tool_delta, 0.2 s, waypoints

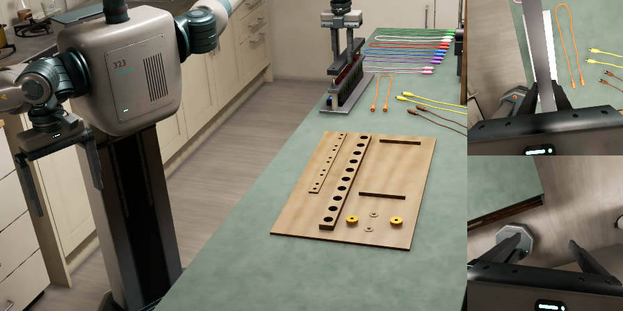R -429 692 1204, 0 100 0, -79 0 -62, 128. L 281 811 2155, 0 100 0, 91 0 -42, 35. Base. Camera 960, -5 47 88, 99 11 0

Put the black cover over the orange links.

R500500500 L498499508500502500465 B500500500
